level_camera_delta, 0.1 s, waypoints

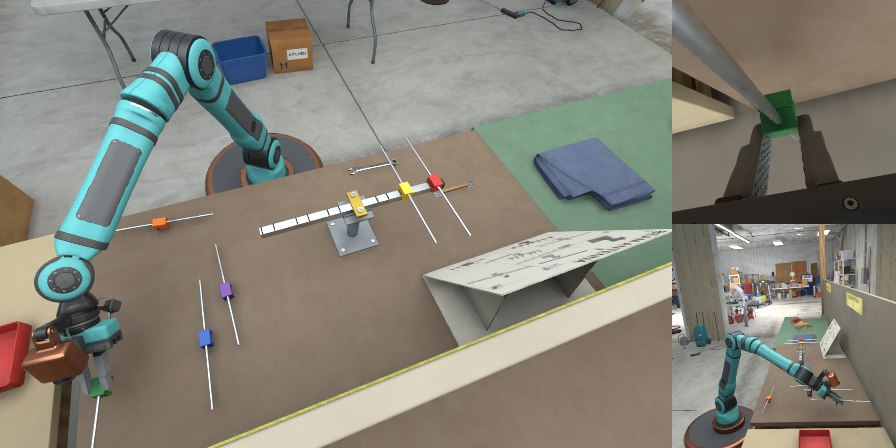R -458 712 51, 19 60 -78, 97 0 24, 24. Camera 788, 2 85 52, 100 -3 0

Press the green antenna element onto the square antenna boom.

R516488513500501500476
